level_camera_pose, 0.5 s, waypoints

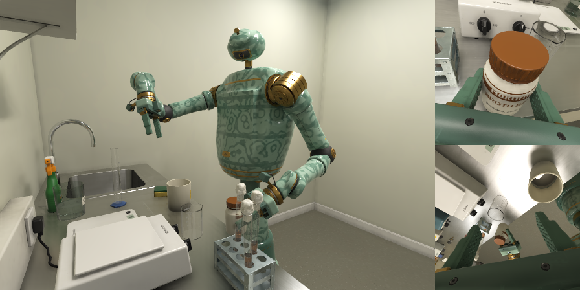R -240 85 844, 25 93 -28, 14 25 96, 79. L 57 331 650, -87 45 -21, -24 0 97, 61. Camera 406, 0 15 99, 100 0 0
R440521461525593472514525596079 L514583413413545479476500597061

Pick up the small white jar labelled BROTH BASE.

R440521461525593472570503572079 L503563423415553499500503600051
